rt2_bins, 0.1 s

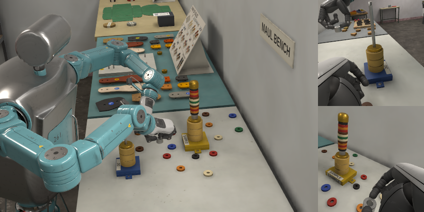R 508 -1 151, -23 44 -87, 87 49 2, 9, tips 18 30 107, 18 62 108, 6 45 63. L 355 187 72, -48 -31 -82, -50 86 -3, 31, tips 16 -15 108, 16 -79 108, 6 -44 74. Base. Camera 844 -1277 902, -23 87 -43, 97 23 -5

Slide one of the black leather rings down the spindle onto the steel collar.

0 116 128 137 128 128 128 255 128 128 128 128 128 128 128 128 128 123 142 125 129 126 113 171 128 128 128 128 128 128 128 128 128 128 128 128
